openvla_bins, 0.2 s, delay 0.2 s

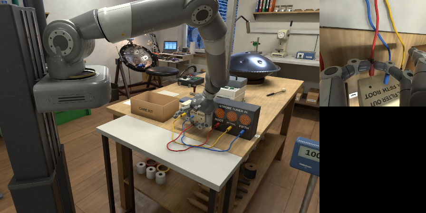R 170 89 1105, -30 78 54, -74 -55 39, 5, tips 0 -16 157, 30 94 176, 0 12 159, -30 98 175. Base. Camera 522, 0 -93 -36

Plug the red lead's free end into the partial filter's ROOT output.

128 128 128 129 129 129 0 128 128 128 128 128 128 128 128 128 128 128 128 128 128 128
